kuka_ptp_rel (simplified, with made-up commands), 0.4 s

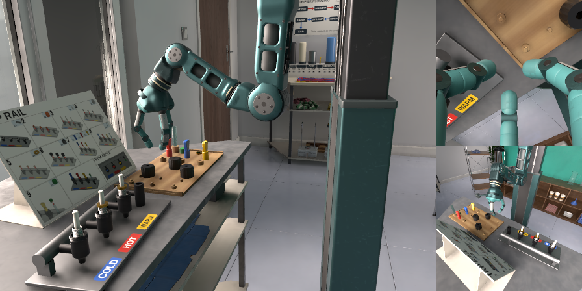R joints 12 -4 125 16 -84 160, 398 -34 147, 0 1 -100, -98 -21 0, 32, tips 0 -24 153, 21 12 153, -21 12 153. Torso joints 741. Base. Camera 43 930 439, 18 -94 -29, -98 -18 -3

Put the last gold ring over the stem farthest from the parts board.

PTP_REL {A1 17.45, A2 2.49, A3 -5.96, A4 3.72, A5 1.71, A6 -6.00}
GRIP(32.4)
